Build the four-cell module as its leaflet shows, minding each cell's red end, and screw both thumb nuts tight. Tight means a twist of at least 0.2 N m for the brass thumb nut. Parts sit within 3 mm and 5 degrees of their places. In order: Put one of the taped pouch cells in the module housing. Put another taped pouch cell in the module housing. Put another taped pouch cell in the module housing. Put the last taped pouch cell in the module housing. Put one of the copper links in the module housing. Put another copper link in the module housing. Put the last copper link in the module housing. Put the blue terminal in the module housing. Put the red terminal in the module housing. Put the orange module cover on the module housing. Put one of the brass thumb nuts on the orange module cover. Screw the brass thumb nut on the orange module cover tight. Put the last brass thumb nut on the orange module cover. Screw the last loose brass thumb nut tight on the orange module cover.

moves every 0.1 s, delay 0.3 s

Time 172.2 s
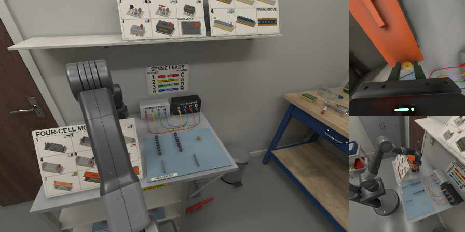C536 R426653429500600500509500600034e445546351

R500499499500475500500
R500499499500488500500
hold
hold
R501500499500500500466
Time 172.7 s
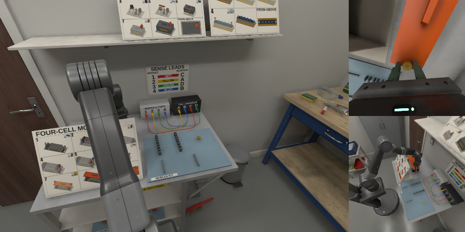C536 R426653429500600500437500577034e445546352

hold
hold
R500499499
hold
hold
R501499499500503500500
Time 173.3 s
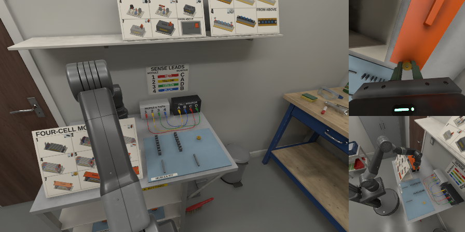C536 R426654429500600500434500575023e445546352

R501499499500517500500
R501499499500532500500
R501499499501542500500
R501499498501548500500
R501499498501551501500
R501499498501551501500
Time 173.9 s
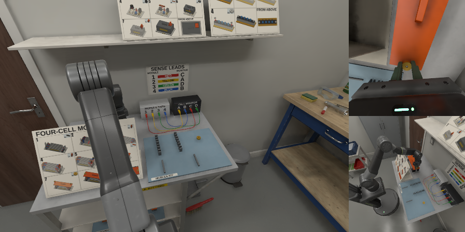C536 R426654429500600500456500590023e445546352

R501499498500551500500
R501499498500551500500
R501499498500551500500
R501499498500551500500
R501499498500552500500
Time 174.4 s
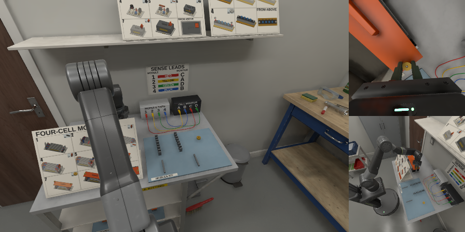C536 R426654429500600501547499588023e445546351

R501499498500552501500
R501499498500551501500
R501499498500551500500
R500499498500551500500
R500499498500551501500
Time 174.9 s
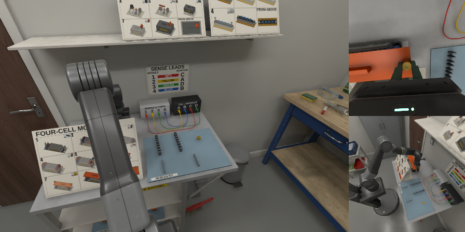C536 R426654429500600500600500509023e445546351

R500499498501551501500
R501499498501551500500
R500499498500551501500
R500499498500550501500
R500499498500545500500
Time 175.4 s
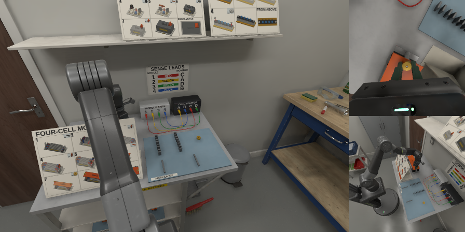C536 R426654429500600500564500423023e445546351

R500499498501538500500
R500499498501531500500
R500499498500526500500
R500499498500520500500
R500499498500514500500
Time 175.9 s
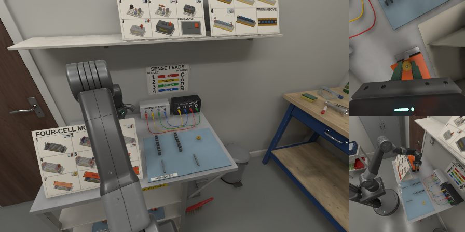C536 R426654429500600500482500402023e445546351

R500499498500508500500
hold
hold
R500499499500500500500
hold
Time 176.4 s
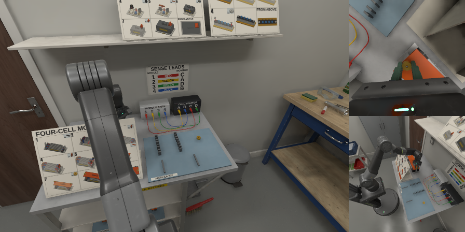C536 R426654429501600500452500412023e445546351

hold
hold
R500499499500500500515
R500499499500500500511
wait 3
R501492499500501500500
R501483499
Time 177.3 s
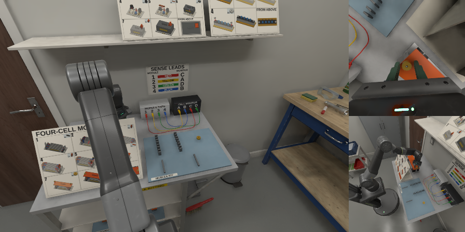C536 R426654429501600500452500412036e445546352

R507481499501498501500
R516485499501493501500
R530491500500487500500
R543497502499481500504
R552503503500477500500
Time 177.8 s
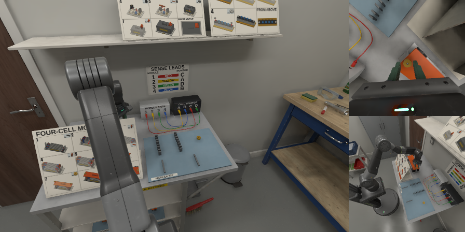C536 R428648429500600501453501412034e447544350

R555505502500475500500
R555505501500475499500
R555507502500475499500
R554508502500475500500
R554509502500475500500
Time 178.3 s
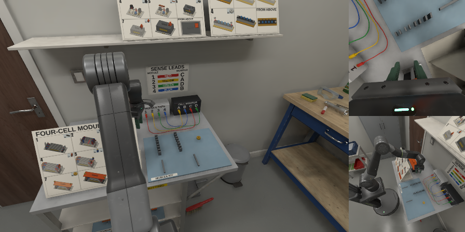C536 R453648430500600500492500400038e458541351

R554509502500475499500
R554509502500476499500
R554510502500476500500
R554511501500475500500
R553511502500475499500
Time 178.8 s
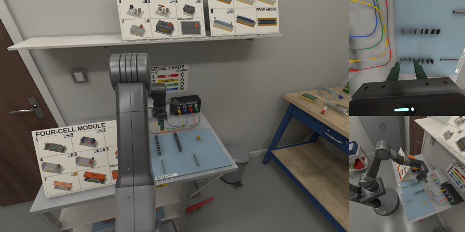C536 R480652432500600500534500406038e471542355

R553511502500476499500
R552512501500476500500
R552514501501476500500
R548514502501478499500
R541513501500481499500
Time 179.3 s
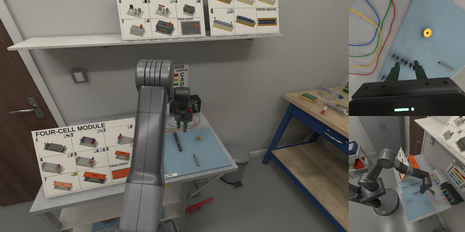C536 R513660434500600500576500435038e487548361

R529511500500486499500
R517508500500491500500
R508505500
R503503499501499499500
R501501498501499499500
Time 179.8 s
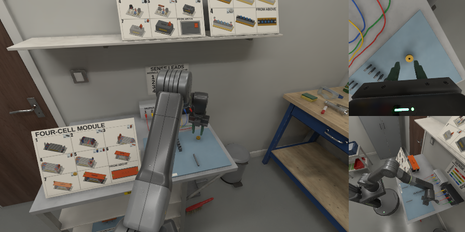C536 R535667435500600500594500465038e499556365

R500500498
R500500499
hold
hold
hold
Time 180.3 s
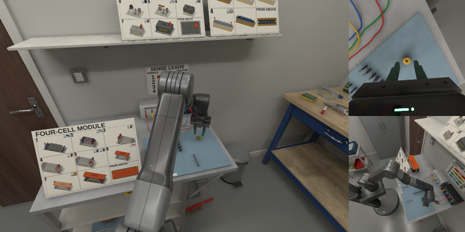C536 R537669435500600500595500468038e501558366

hold
hold
R498498498
hold
hold
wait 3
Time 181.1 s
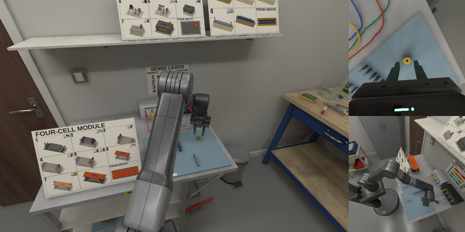C536 R536669435500600500595500468038e501558366

hold
R500508499500498500500
R500516499500496500500
R500519499
R499516498
R499509498
hold
R500499499
R500499499500500500462
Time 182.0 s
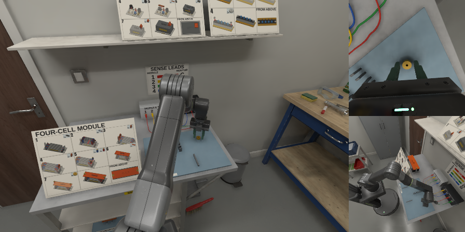C536 R536676435500600500596500471038e502562369

hold
hold
hold
hold
hold
hold
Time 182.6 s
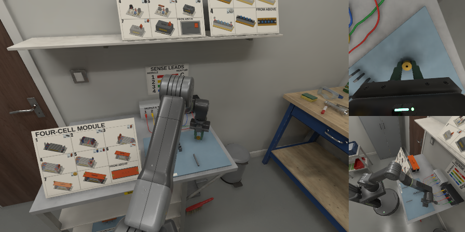C536 R536677435500600500596500471024e502562369

hold
R499490499500499500500
R496481499500497500500
R483474498500489500500
R469474497500479500500
R458476498500473500500
R453480497500470500500
R451483496500469500500
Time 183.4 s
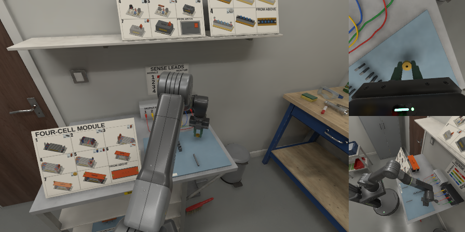C536 R533671434500600500598500479024e499558367

R451485495500468500500
R450487496500468501500
R450487496500469501500
R450488495500469500500
R449489495500468500500
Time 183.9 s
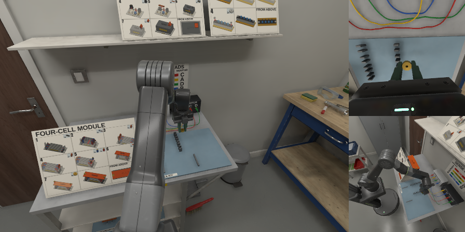C536 R508660433500600500594500535024e485548361

R449490494500468500500
R450490494500469500500
R450490494500469500500
R449491494500469501500
R449491494500469501500
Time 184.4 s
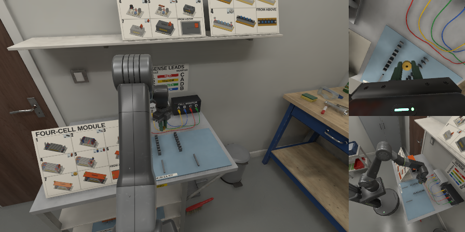C536 R481654431500600500556500583024e471542355

R449491494500468500500
R449492493500468500500
R449492493500469501500
R449492493500469501500
R449493492500469500500
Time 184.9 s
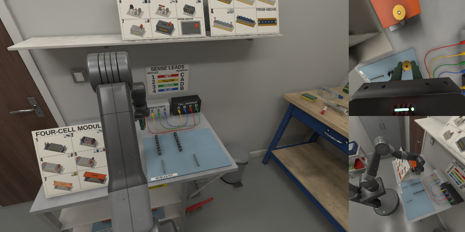C536 R453650428500600500499500600024e458540351

R449493492500469500500
R449493492500469501500
R449493491500468501500
R448494491500468500500
R448494491500469500500
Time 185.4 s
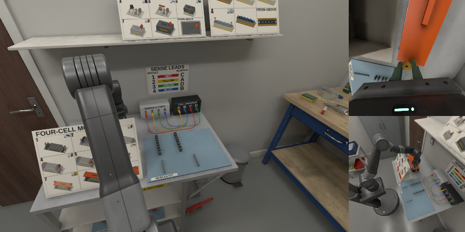C536 R424646425500600500442500581024e446542347

R449494491500469501500
R449495491500469501500
R449495491500469501500
R448495490500468500500
R449495490501468501500
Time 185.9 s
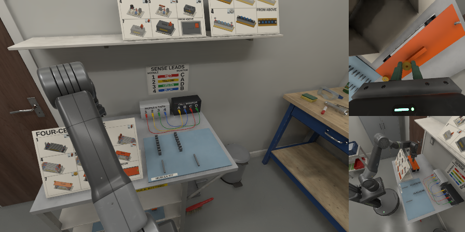C536 R396643420500600500406500533024e432546344

R452497490500470501500
R457498490500474500500
R467499493500481500500
R480499495500487501500
R491499497500493501500
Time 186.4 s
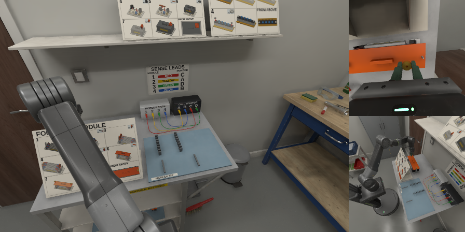C536 R367641415500600500403500474024e418555342

R496500498500497501500
R498500499500498500500
R500500499500499500500
hold
hold
